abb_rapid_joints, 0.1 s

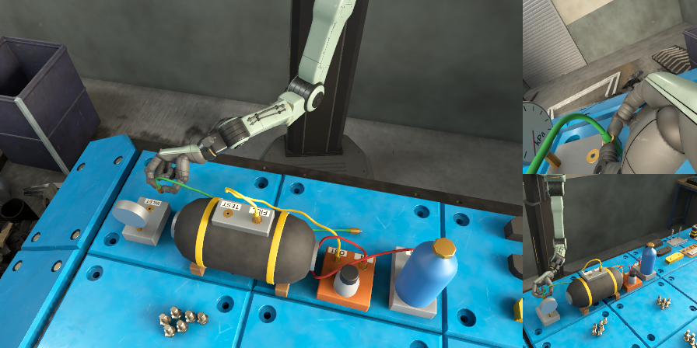R joints 42 16 95 -35 -52 106, 554 -534 871, 75 -44 -49, -51 -86 1, 3, tips 23 40 129, 25 70 131, 8 54 75, -14 52 67. Torso joints 545. Base. Camera 1201 -238 1790, -60 -1 -80, 2 100 -3
MoveAbsJ [42.1,15.8,95.3,-34.8,-52.2,106.3], vmax, fine, tool0;
g_MoveTo 2.8;
Set_thumb [23.2,40.2,128.6];
Set_index [24.8,69.9,130.6];
Set_middle [7.9,54.2,75.3];
Set_ring [-13.7,52.0,66.8];
Set_torso [544.9];
Set_base [0.0,0.0,0.0];

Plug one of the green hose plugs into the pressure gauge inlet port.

MoveAbsJ [42.1,16.9,93.5,-35.3,-51.7,107.4], vmax, fine, tool0;
g_MoveTo 0.0;
Set_thumb [25.2,49.2,124.6];
Set_index [25.8,62.9,127.6];
Set_middle [7.9,54.2,74.3];
Set_ring [-13.7,52.0,66.7];
